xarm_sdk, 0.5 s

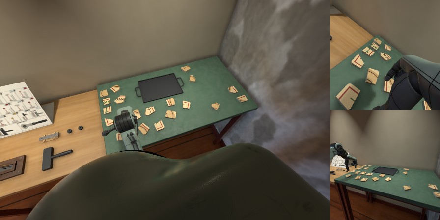R 507 -105 108, 0 -1 -100, 94 -34 0, 50, tips 20 8 149, 20 102 150, 8 53 90, -13 49 80. Base. Camera 84 -42 850, 41 -33 -85, -62 -78 0
arm.set_servo_cartesian([506.5, -104.5, 108.2, 180.0, 0.3, 70.3])
arm.set_gripper_position(366)
arm.move_thumb(19.6, 8.5, 148.8)
arm.move_index(20.0, 101.7, 150.0)
arm.move_middle(7.8, 52.7, 89.8)
arm.move_ring(-13.2, 48.6, 79.9)
base.move(0.0, 0.0, 0.0)

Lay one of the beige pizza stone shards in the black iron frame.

arm.set_servo_cartesian([509.2, -37.0, 62.4, 179.6, -0.1, 63.2])
arm.set_gripper_position(348)
arm.move_thumb(19.5, 10.8, 148.9)
arm.move_index(19.7, 101.9, 150.2)
arm.move_middle(7.8, 52.7, 88.8)
arm.move_ring(-13.2, 48.4, 79.8)
